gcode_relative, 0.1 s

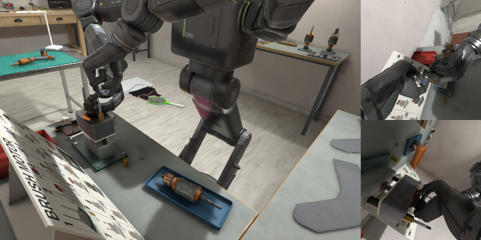R 442 -68 989, 96 20 -17, -20 98 0, 31, tips 14 21 125, 24 67 125, 6 67 126, -10 43 56, -22 42 51. L 435 -3 1057, 0 0 -100, -72 70 0, 7, tips 16 -32 124, 16 -62 125, 7 -45 63, -10 -43 56, -22 -42 51. Base. Camera 694 490 1303, -64 -56 -52, -69 72 6

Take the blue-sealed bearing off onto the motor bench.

T1 G91 G1 X0.0 Y0.0 Z0.0 A0.0 B0.0 C0.0 S40.0
T1 M100 (thumb) 0.3 -1.0 0.0
T1 M100 (index) 0.1 1.8 0.0
T1 M100 (middle) 0.0 1.8 0.0
T1 M100 (ring) 0.1 -1.2 2.1
T1 M100 (little) -0.2 -0.5 1.5
T2 G91 G1 X-2.6 Y12.9 Z-17.1 A0.0 B-0.1 C4.9 S0.0
